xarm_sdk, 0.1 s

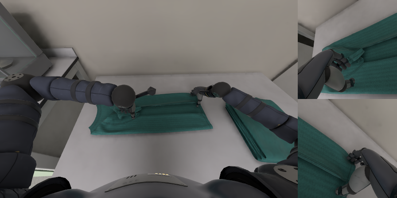R 527 -338 18, -2 0 -100, 100 0 -2, 87, tips 15 -4 124, 21 97 125, 4 99 125, -12 98 122, -27 94 107. L 390 71 99, -20 -7 -98, -92 -33 21, 33, tips 15 -23 124, 21 -70 125, 4 -71 125, -13 -71 122, -27 -73 109. Base. Head -3 52. Camera 126 -4 548, 62 -3 -78, -5 -100 0
right.set_servo_cartesian([526.5, -337.6, 18.4, -178.6, 0.0, 89.9])
right.set_gripper_position(768)
right.move_thumb(15.3, -3.7, 124.0)
right.move_index(20.9, 97.2, 125.2)
right.move_middle(3.9, 98.8, 124.6)
right.move_ring(-12.2, 98.0, 121.6)
right.move_little(-27.2, 94.4, 107.2)
left.set_servo_cartesian([389.9, 70.7, 99.4, 168.0, 0.1, -70.1])
left.set_gripper_position(289)
left.move_thumb(15.0, -22.8, 124.0)
left.move_index(21.2, -70.1, 125.1)
left.move_middle(4.1, -70.8, 125.1)
left.move_ring(-12.6, -70.7, 121.6)
left.move_little(-27.4, -73.0, 108.8)
base.move(0.0, 0.0, 0.0)
head.move(-2.9, 51.6)

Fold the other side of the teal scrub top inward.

right.set_servo_cartesian([523.6, -337.5, 18.3, -178.5, 0.0, 89.9])
right.set_gripper_position(747)
right.move_thumb(15.3, -4.1, 123.9)
right.move_index(21.0, 96.9, 125.1)
right.move_middle(3.9, 94.8, 125.6)
right.move_ring(-12.2, 98.4, 121.6)
right.move_little(-27.9, 97.1, 106.3)
left.set_servo_cartesian([389.8, 70.6, 99.4, 168.1, 0.1, -70.1])
left.set_gripper_position(288)
left.move_thumb(14.9, -22.3, 124.2)
left.move_index(21.1, -70.5, 125.1)
left.move_middle(4.2, -71.4, 125.0)
left.move_ring(-12.7, -70.2, 121.5)
left.move_little(-27.7, -72.3, 109.0)
base.move(0.2, 0.0, 0.0)
head.move(-3.0, 51.5)
